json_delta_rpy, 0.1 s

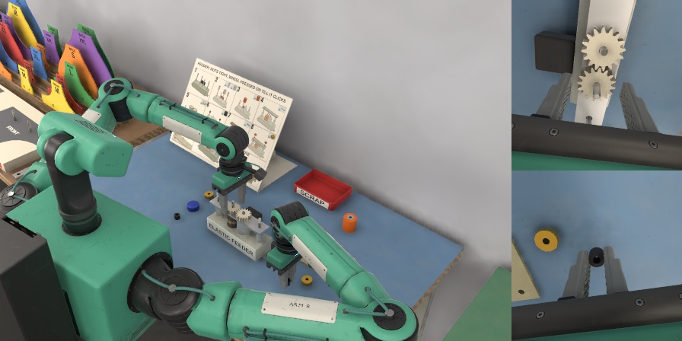R 386 -315 898, 0 0 -100, -99 16 0, 17. L 485 -75 969, 0 0 -100, -99 17 1, 57. Base. Camera -426 -755 1924, 67 44 -59, 55 -83 0

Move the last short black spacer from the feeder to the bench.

{"right": {"position": {"x": -0.1, "y": -0.6, "z": -9.2}, "grip": 0.11}, "left": {"position": {"x": 0.1, "y": -0.4, "z": -1.3}}}
